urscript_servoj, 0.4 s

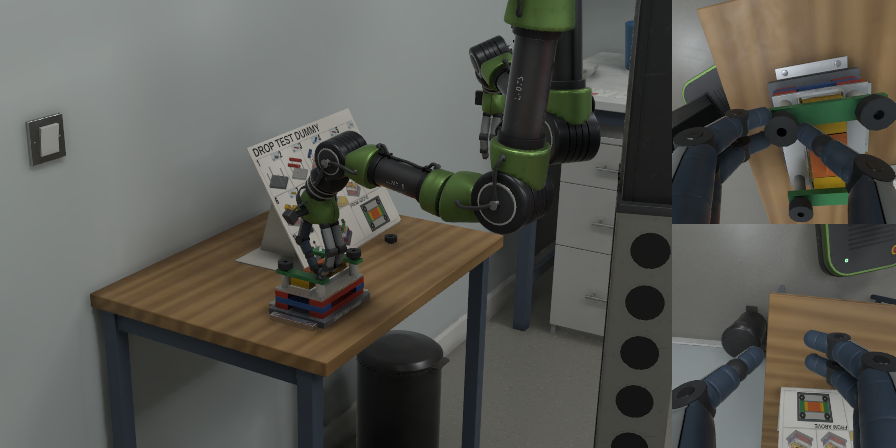R joints 57 -17 129 -24 -80 -143, 216 -509 213, 0 0 -100, 11 99 0, 35, tips 0 -27 146, 12 26 147, -12 26 147. L joints -24 -3 100 6 -61 170, 466 42 118, -4 3 -100, 84 -54 -5, 20, tips 0 18 144, 12 -19 146, -12 -17 146. Torso joints 822. Base. Camera -44 1783 848, 25 -91 -34, -96 -26 0
servoj([0.9925, -0.2932, 2.2434, -0.4251, -1.3894, -2.4993]) # right
rq_move(184) # right
set_thumb([0.000, -0.027, 0.146]) # right
set_index([0.012, 0.026, 0.147]) # right
set_middle([-0.012, 0.026, 0.147]) # right
servoj([-0.4156, -0.0445, 1.7438, 0.1019, -1.0583, 2.9661]) # left
rq_move(215) # left
set_thumb([0.000, 0.018, 0.144]) # left
set_index([0.012, -0.019, 0.146]) # left
set_middle([-0.012, -0.017, 0.146]) # left
set_torso([0.822])
set_base([0.000, 0.000, 0.0000])

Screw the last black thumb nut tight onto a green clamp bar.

servoj([0.9676, -0.2882, 2.2328, -0.4476, -1.4015, -2.4611]) # right
rq_move(182) # right
set_middle([-0.012, 0.027, 0.147]) # right
servoj([-0.4153, -0.0455, 1.7352, 0.1026, -1.0509, 2.9647]) # left
rq_move(245) # left
set_thumb([0.000, 0.005, 0.139]) # left
set_index([0.012, -0.005, 0.141]) # left
set_middle([-0.012, -0.006, 0.142]) # left
